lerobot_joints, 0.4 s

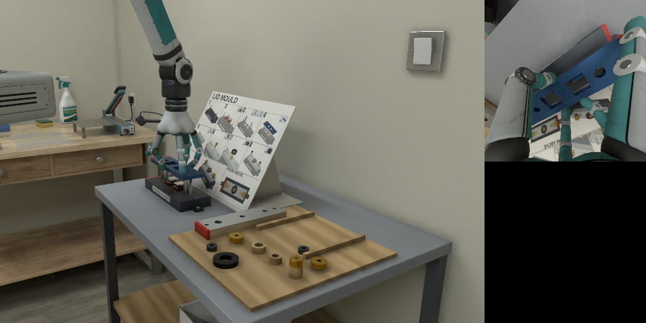R joints 6 47 104 2 30 18, 568 -53 93, -2 2 -100, 90 -44 -2, 57, tips 0 -37 146, 111 -36 131, 20 31 146, -20 30 146, -111 -36 131. Torso joints 841. Base. Camera -347 -787 413, 84 48 -26, 50 -87 1
{"j1.pos": 6.5, "j2.pos": 46.8, "j3.pos": 104.4, "j4.pos": 1.8, "j5.pos": 29.8, "j6.pos": 18.1, "grip.pos": 36, "thumb_x.pos": 0.0, "thumb_y.pos": -37.3, "thumb_z.pos": 146.3, "index_x.pos": 111.0, "index_y.pos": -36.0, "index_z.pos": 130.9, "middle_x.pos": 19.5, "middle_y.pos": 30.6, "middle_z.pos": 145.6, "ring_x.pos": -20.4, "ring_y.pos": 30.4, "ring_z.pos": 145.5, "little_x.pos": -110.7, "little_y.pos": -35.7, "little_z.pos": 131.1, "t1.pos": 841.4, "forward.pos": 0.0, "left.pos": 0.0, "turn_left.pos": 0.0}

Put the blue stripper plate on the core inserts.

{"j1.pos": 6.5, "j2.pos": 47.9, "j3.pos": 104.0, "j4.pos": 1.9, "j5.pos": 29.0, "j6.pos": 18.0, "grip.pos": 27, "thumb_x.pos": 0.0, "thumb_y.pos": -12.9, "thumb_z.pos": 134.6, "index_x.pos": 110.9, "index_y.pos": -36.0, "index_z.pos": 131.0, "middle_x.pos": 12.7, "middle_y.pos": 11.1, "middle_z.pos": 137.6, "ring_x.pos": -13.9, "ring_y.pos": 11.1, "ring_z.pos": 137.6, "little_x.pos": -110.6, "little_y.pos": -35.6, "little_z.pos": 131.2, "t1.pos": 841.7, "forward.pos": 0.0, "left.pos": 0.0, "turn_left.pos": 0.0}
